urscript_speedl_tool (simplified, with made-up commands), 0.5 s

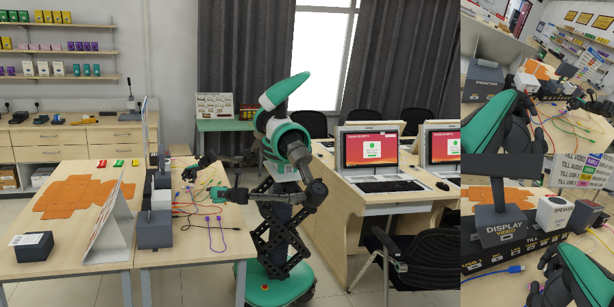R -232 867 1806, -26 90 -35, -80 0 60, 12, tips 17 28 107, 17 65 108, 6 43 74, -10 40 66, -21 39 59. L -34 718 1426, -1 41 91, 100 -2 1, 12, tips 17 -28 106, 18 -66 108, 7 -44 74, -10 -40 66, -21 -39 59. Base. Camera 934, 1 35 94, 100 -3 0

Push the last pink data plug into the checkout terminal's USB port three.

right: speedl(in_tool([-0.043, 0.003, 0.077, 0.00, 0.00, 0.00]), a=5)
right: rq_move(224)
right: set_thumb([0.000, 0.000, 0.000])
right: set_index([0.000, 0.000, 0.000])
right: set_middle([0.000, 0.000, 0.000])
right: set_ring([0.000, 0.000, 0.000])
right: set_little([0.000, 0.000, 0.000])
left: speedl(in_tool([0.000, 0.000, 0.000, 0.00, 0.00, 0.00]), a=5)
left: rq_move(225)
left: set_thumb([0.000, 0.000, 0.000])
left: set_index([0.000, 0.000, 0.000])
left: set_middle([0.000, 0.000, 0.000])
left: set_ring([0.000, 0.000, 0.000])
left: set_little([0.000, 0.000, 0.000])
set_base([0.000, 0.000, 0.000])
